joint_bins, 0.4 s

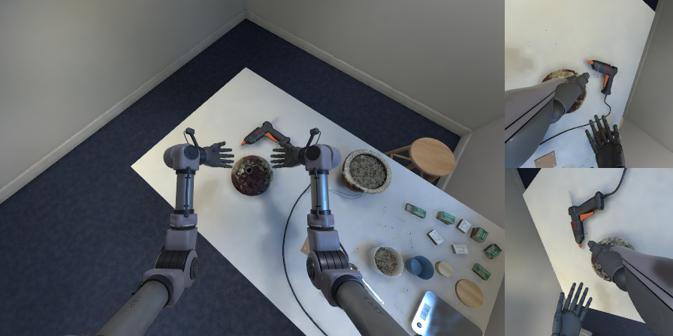R joints 17 -4 88 43 -80 94, 570 -59 1014, 19 98 -5, 30 -10 -95, 29, tips 55 104 75, 30 143 97, 5 153 102, -20 145 98, -44 120 88. L joints 17 -4 87 43 -80 94, 571 59 1014, 19 -98 -5, -30 -10 95, 29, tips 55 -104 74, 30 -143 97, 5 -153 102, -20 -144 97, -44 -120 88. Torso joints 689. Base. Head 0 68. Camera 217 0 1697, 37 0 -93, 0 -100 0

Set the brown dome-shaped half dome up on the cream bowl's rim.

124 144 89 152 156 94 76 128 128 128 128 128 128 128 128 128 128 128 128 128 128 128 123 144 90 152 156 94 77 128 128 128 128 128 128 128 128 128 128 128 128 128 128 128 128 128 128 128 128 128
